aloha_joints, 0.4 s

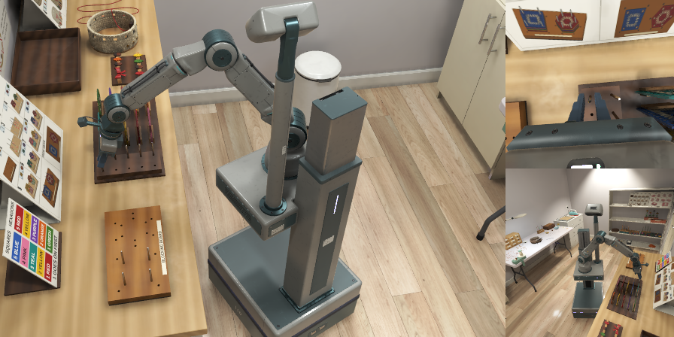R joints -57 31 13 93 -11 37 7, 311 560 74, 14 31 -94, 92 -40 0, 18. Torso joints 389. Base. Camera -1066 977 1458, 56 -42 -71, -56 -82 4
[-0.987, 0.541, 0.224, 1.626, -0.193, 0.646, 0.130, 0.17, 0.389, 0.000, 0.000, 0.000]

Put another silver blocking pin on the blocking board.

[-0.986, 0.541, 0.224, 1.623, -0.193, 0.650, 0.129, 0.00, 0.389, 0.000, 0.000, 0.000]
